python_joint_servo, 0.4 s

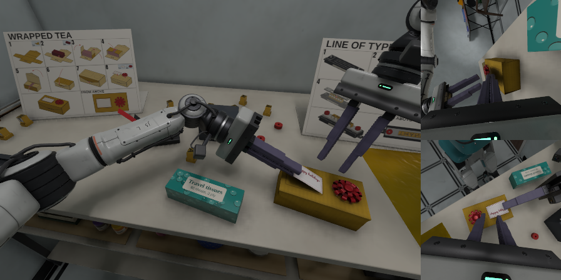R joints 125 53 -118 93 -48 92 -95, 417 -251 118, -23 29 -93, 77 63 1, 32. L joints 70 12 -73 75 -50 60 -159, 421 -179 85, -36 -87 -34, 12 32 -94, 0. Torso joints 269. Base. Camera 155 1 397, 76 1 -65, 1 -100 0
right.servo_j([2.185, 0.932, -2.066, 1.619, -0.842, 1.599, -1.656])
right.gripper.move(0.032)
left.servo_j([1.224, 0.217, -1.268, 1.309, -0.871, 1.041, -2.772])
left.gripper.move(0.000)
torso.move(0.269)
base.move(0.000, 0.000, 0.000)

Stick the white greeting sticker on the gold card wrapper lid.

right.servo_j([2.146, 0.808, -2.036, 1.544, -0.875, 1.616, -1.758])
right.gripper.move(0.000)
left.servo_j([1.218, 0.216, -1.270, 1.312, -0.875, 1.032, -2.773])
left.gripper.move(0.004)
